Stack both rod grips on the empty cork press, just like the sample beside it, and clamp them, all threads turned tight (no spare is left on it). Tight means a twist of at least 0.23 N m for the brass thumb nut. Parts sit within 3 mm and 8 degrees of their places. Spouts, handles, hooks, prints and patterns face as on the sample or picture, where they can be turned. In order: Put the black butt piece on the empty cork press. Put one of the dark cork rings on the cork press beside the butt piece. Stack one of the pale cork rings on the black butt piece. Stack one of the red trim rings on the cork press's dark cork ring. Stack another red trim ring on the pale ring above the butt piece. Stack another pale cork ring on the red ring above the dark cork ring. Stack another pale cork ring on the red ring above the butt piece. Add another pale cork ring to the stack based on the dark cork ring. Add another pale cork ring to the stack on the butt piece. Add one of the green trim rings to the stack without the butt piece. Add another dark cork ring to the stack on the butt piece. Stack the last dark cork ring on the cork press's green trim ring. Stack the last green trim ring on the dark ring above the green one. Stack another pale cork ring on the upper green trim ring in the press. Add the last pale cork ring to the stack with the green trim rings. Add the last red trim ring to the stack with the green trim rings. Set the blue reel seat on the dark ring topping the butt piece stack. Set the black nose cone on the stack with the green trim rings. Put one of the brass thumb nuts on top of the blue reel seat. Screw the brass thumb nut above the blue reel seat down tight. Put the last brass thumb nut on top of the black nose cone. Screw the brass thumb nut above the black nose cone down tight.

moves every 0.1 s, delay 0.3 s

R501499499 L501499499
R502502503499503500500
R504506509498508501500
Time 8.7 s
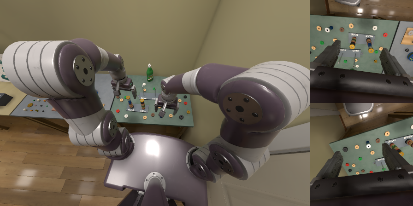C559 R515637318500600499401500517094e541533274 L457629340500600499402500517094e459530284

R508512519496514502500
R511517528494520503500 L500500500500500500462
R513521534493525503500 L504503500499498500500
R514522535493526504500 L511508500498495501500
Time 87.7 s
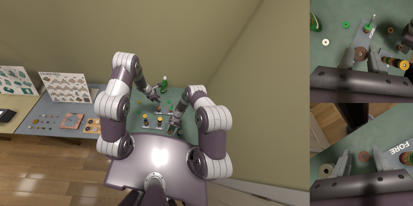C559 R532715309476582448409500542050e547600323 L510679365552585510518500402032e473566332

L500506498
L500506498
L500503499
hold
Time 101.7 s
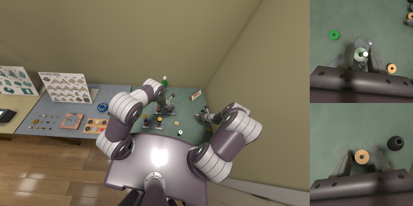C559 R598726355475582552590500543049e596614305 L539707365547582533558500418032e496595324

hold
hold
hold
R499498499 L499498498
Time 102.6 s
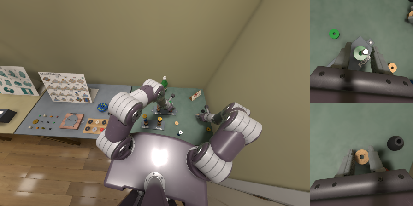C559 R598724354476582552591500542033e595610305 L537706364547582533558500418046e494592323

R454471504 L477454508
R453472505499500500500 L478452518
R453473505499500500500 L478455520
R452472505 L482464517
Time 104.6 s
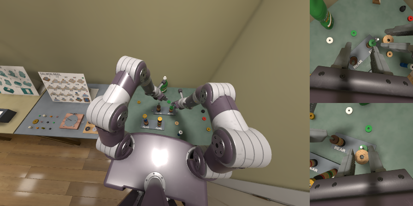C559 R539684361477585548590500543033e552573302 L519673368547582532557500418046e479563321

hold
L501499499
hold
hold
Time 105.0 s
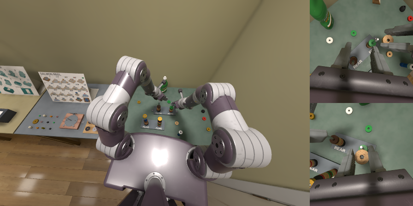C559 R539684361477585548590500543033e552573302 L519673368547582532557500418046e479563321

hold
R497500504
R495501509
R494502512
R494502512
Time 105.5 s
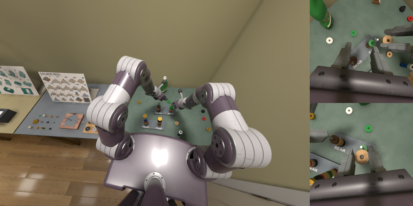C559 R538684361477585548590500543033e552573302 L519673368547582532557500418046e479563321

R495502508
R497501504
R499502500
R500504499
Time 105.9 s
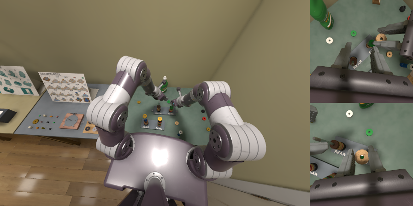C559 R536685366477585548590500543033e551575306 L519673368547582532557500418046e480563320

R500506499
R500506499
R500503499
hold
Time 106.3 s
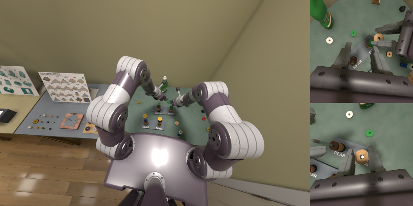C559 R536687367477585548590500543033e550577306 L519673368547582532557500418046e479563321

hold
hold
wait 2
R500500499
hold
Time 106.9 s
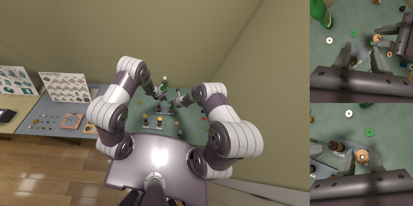C559 R536688367477585548590500543033e550578306 L519673368547582532557500418046e479563321

R500499498
hold
hold
R500504500
R499510500
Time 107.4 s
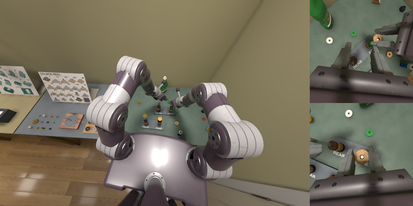C559 R536688366477585548590500543033e550578306 L519673368547582532557500418046e479563321

R499515500
R500518500501500500500
R500522499503500501500
R501524498504500502500
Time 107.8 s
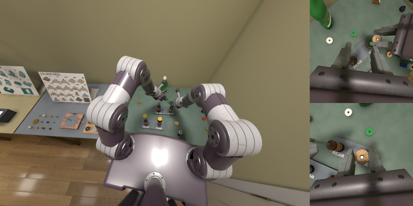C559 R536692367477585548590500543033e550581308 L519673368547582532557500418046e479563321

R501520497
R501514498502500500500
R500508498
R500505498500500500514
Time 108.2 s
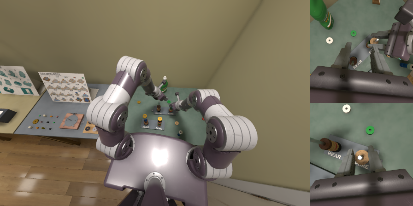C559 R536702366475582551590500543033e551591308 L519673368547582532557500418046e480563320

hold
hold
hold
R500498498
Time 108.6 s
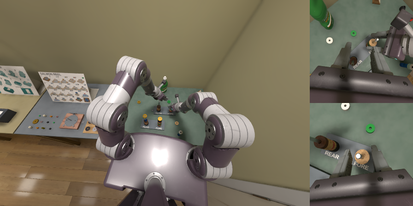C559 R536704366475582552590500543047e551594308 L519673368547582532557500418046e480563321

R503494492
R507490484500500500503 L500499498500500500503
R515487476500501500500 L503501495501503500500
R525488473500503500500 L507504491501507500500
R537497479500506500500 L511508486500512500500
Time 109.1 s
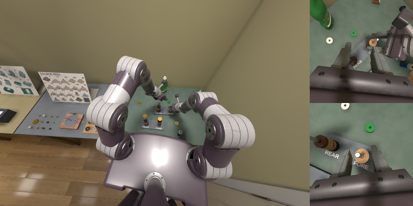C559 R537703364475582552590500543047e552591306 L519673368547582532557500418046e480563320

R548507487500509500500 L515511482500516500500
R553513492500511499500 L518516479500518500500
R554513493500511499500 L520519478500519500500
R554513492500511499500 L520522475500520500500
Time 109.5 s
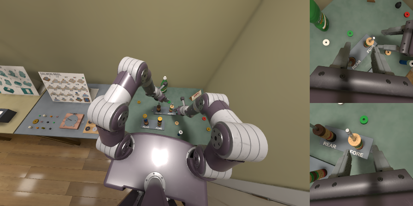C559 R549700356478582553593500537050e561588302 L523675365551582527546500411049e482566323

R554512492500512500500 L521526473500519500500
R554512492500512499500 L523531472500519499500
R554512493500511499500 L524535471500519499500
R554513492499511499500 L524538470500519500500
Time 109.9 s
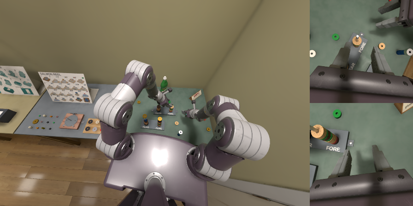C559 R571706353487582556597500523050e573593300 L531684355556582511520500402049e487574325

R555512492499512499500 L524539470500519500500
R553512492500512499500 L524538471500519500500
R550511492500511499500 L523536472500518499500
R540509494500508499500 L517528477500514499500
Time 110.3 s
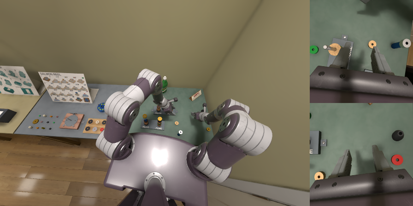C559 R593711350495582557600501507050e585599298 L541700343557582495492500400049e497588327

R528505496500506499500 L511519484500510500500
R514502497 L505509492
L501502497
hold
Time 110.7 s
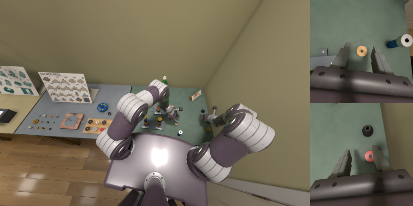C559 R613716348503582557600501493050e593604297 L550714332554582481467499405049e504601326

hold
hold
hold
L499515500
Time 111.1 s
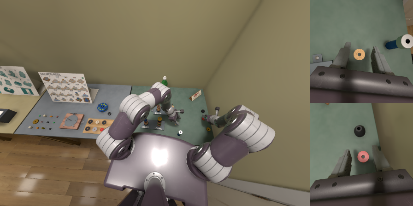C559 R614716348504582557600500492050e594604296 L551715332554582481467499406049e505602326

L498529500
L497527499
L498516499501500499500
L499508500
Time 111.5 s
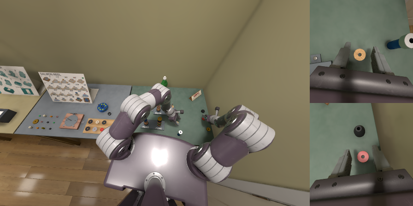C559 R614716348505582557600500492050e594604297 L551721332554582480467499406049e505608327

L499504499500500500479
L499501500500500500500
hold
hold
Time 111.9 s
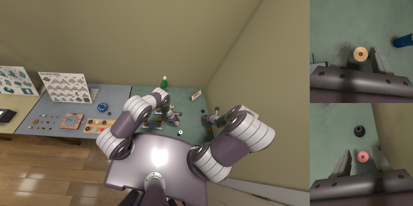C559 R614716348505582557600500492050e594604296 L551726332554582480466500406033e505613327

L499498500500500500494
L499491500
L499482500501498500500
L500469501501493500500
L501459503500488500500
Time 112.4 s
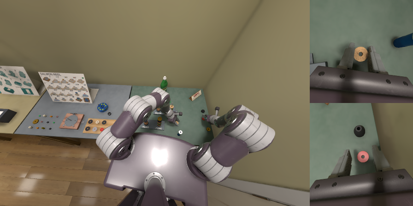C559 R614716348505582557600500492050e594604296 L551725332554582480466500406033e505612327

L498457508499483500500
L492460514499480501500
L487464519500479501500
L483466522500479501500
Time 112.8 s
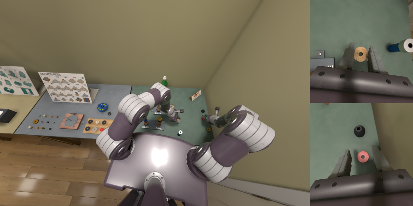C559 R614716348505582557600500492050e594604296 L551710334556582490482500402033e503597324

L481467523500478501500
L479469524500478501500
L479471525500478501500
L480475526499478501500
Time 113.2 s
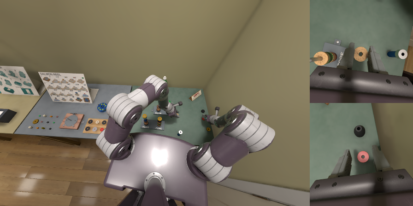C559 R614716348505582557600500492050e594604296 L545696343555583507513500401033e497583320

L482481527499478501500
L484486527500480501500
L487493523500484501500
L492498516500489501500
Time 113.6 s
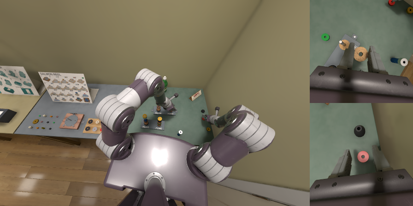C559 R614716348505582557600500492050e594604297 L537686354550584523543500410033e492574318

L496499509500494500500
hold
hold
hold
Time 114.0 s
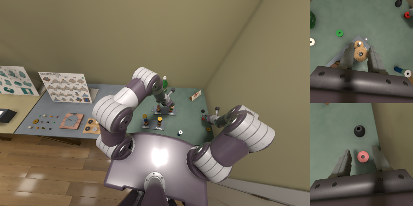C559 R614716348505582557600500492050e594604296 L533685361544584531558500418033e490573318

hold
hold
L498499500
hold
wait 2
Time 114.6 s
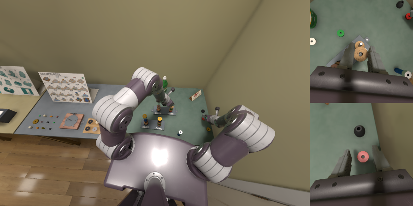C559 R614716348505582557600500492050e594604296 L533684362544584531558500418033e490573318

L504500502
L509500505
L511501507
L510501507
L507502505
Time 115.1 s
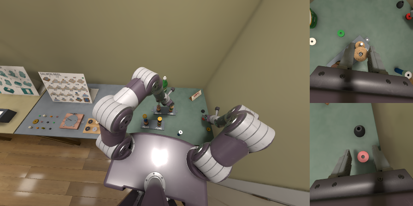C559 R615716348505582557600500492050e594604297 L535685363544584531558500418033e491574319

L503502502
L500503500
L499504499
L499505499
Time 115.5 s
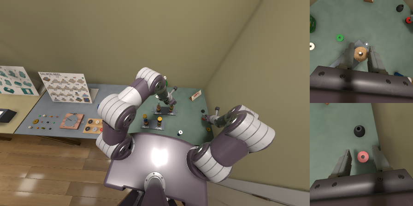C559 R614716348505582557600500492050e594604296 L538686365544584531558500418033e493576320

L499505499
L499504499
hold
hold
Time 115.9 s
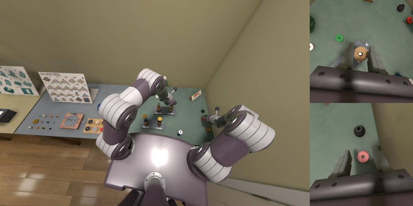C559 R614716348505582557600500492050e594604296 L539688365544584531558500418033e494578321

hold
L499503499
R499501500 L500510500
R499512500 L500520500
R499522501 L499527500
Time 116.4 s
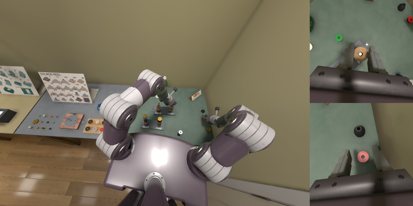C559 R614716348505582557600500492050e594604296 L539689365544584531558500418033e494579321

R499522500 L499524499502500498500
R498515499 L498515498503500496500
R499507499 L497507498
R499503499 L497503498501500499500
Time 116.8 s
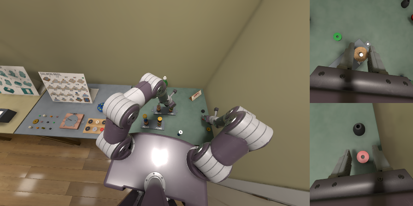C559 R615723349504582557600500492050e594612297 L539698366544584531558500418033e495588322

L498501499
hold
hold
R498499499500500500479 L498500499500500500514
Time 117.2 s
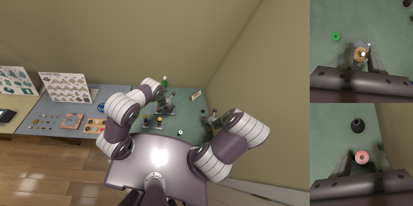C559 R614726348505582557600500492050e594614297 L539701365547582533558500418033e494591322

hold
L499499499
hold
R500497499 L499498498
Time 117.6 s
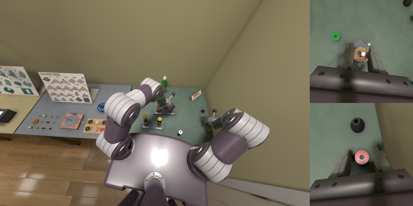C559 R614726348504582557600500492035e594614297 L538702365547582533558500418047e494591322

R499489500500500500497 L493494495
R494480500 L486490490
R480474503500497500500 L478486484
R464472505499493500500 L472483479500502500500
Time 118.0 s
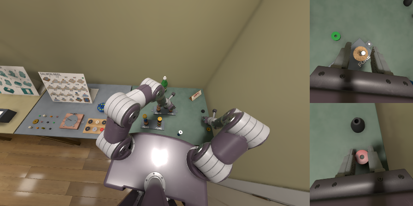C559 R614725348504582557600500492031e594612297 L538701364547582533558500418047e493590321

R454472508499491500500 L467482475500508500500
R450474509499490500500 L463483473500514501500
R448476509498489500500 L461484476500516501500
R448477509498489500500 L463485481499516500500
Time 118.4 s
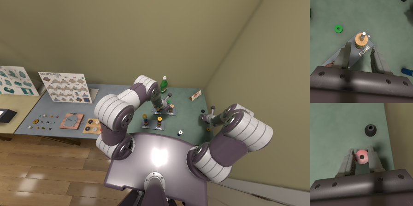C559 R602714351501583557600500499031e587601299 L527694357549582531554500416047e487581318

R448476509499490501500 L470488486499513500500
R448476509499490501500 L478491490500510500500
R449476509499489501500 L488495494
R449476508499489500500 L496498498
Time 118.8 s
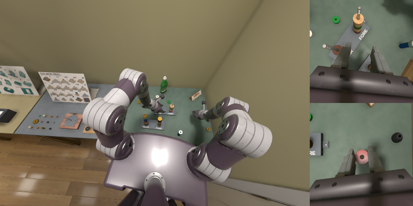C559 R582704354493584554599499514031e575591300 L513688348554582520535500406047e476574320

R449476508499490500500
R449476508499490501500
R449476509499489501500
R452478508499490500500
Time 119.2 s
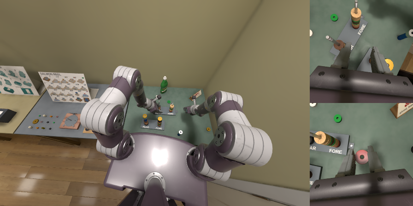C559 R561695357486585551596499528031e563582301 L511687347555582518530500405047e473572320

R462482506499492500500
R473487503499494501500
R486493501
R495497500
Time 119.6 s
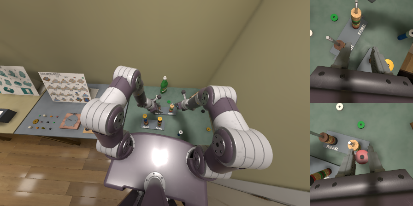C559 R542686361480586547592499540031e553574301 L511687347555582518531500405047e474572320

hold
hold
hold
hold
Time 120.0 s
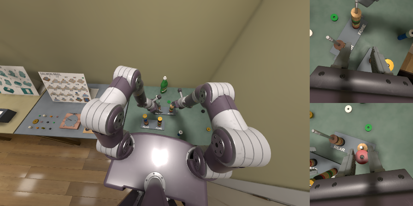C559 R539684361478586546590500543031e552573302 L511687347555582518531500405047e473572320

R497500504
R495501509
R494502511
R495501511
R496501508
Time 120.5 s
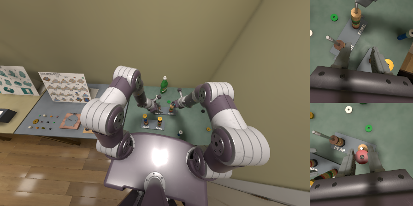C559 R538685363478586546591500543031e551573304 L511687347555582518531500405047e473572320

R498502503
R499503501
R500504499
R500505499
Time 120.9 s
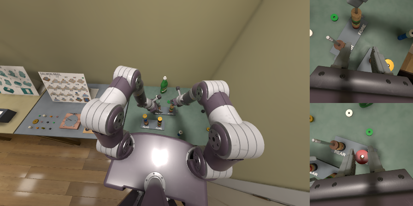C559 R536686366478586546590500543031e550575306 L511687347555582518531500405047e474572320

R500506499
hold
hold
R500499499
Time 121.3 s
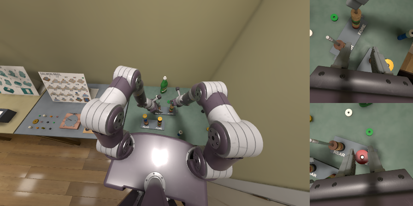C559 R536688367478586546590500543031e550577307 L511687347555582518531500405047e473572320

hold
R500500499
R499504499
R499509500
R499514500
R500516500501500500500
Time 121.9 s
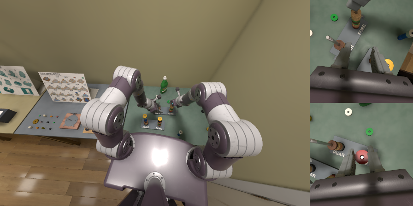C559 R536689367478586546590500543031e550578307 L511687347555582518531500405047e473572320

R500515499504500501500
R500511498507500503500
R501507498
R501504498502500501516
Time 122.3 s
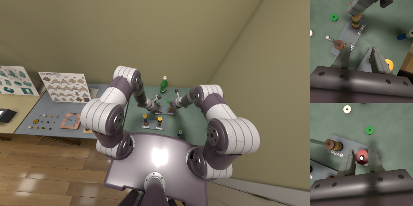C559 R536695367478586547590500543031e550585307 L511687347555582518531500405047e473572320

hold
hold
hold
hold
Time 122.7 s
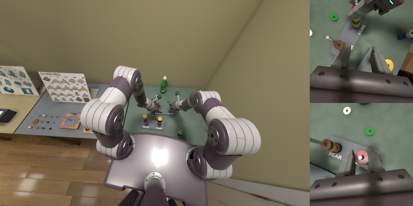C559 R536698367475582552590500543031e551589305 L511687347555582518531500405047e473572320

hold
R500498499
R500490498
R501480496 L501499498
R502468495 L508500492500501500500
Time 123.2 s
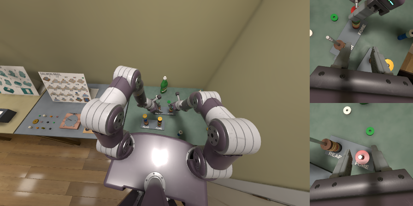C559 R536698367475582552590500543047e551589305 L511687347555582518531500405047e473572320

R507463494500501500503 L518501485500502500500
R523475493500502500500 L531502476500504500500
R541492492500504500500 L540504467500505500500
R552506494500506500500 L544507463500507500500
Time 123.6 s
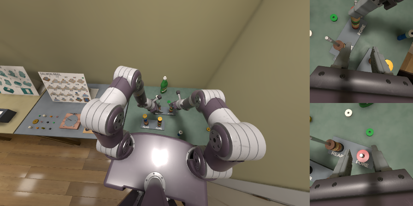C559 R537689365476582552591500543047e552578301 L513687345555582517530500405047e476573318

R554512496500508500500 L543509461500508500500
R553516498500509500500 L541512459499509500500
R552517499500510499500 L539513457499510499500
R552519501500510499500 L538513457500511499500
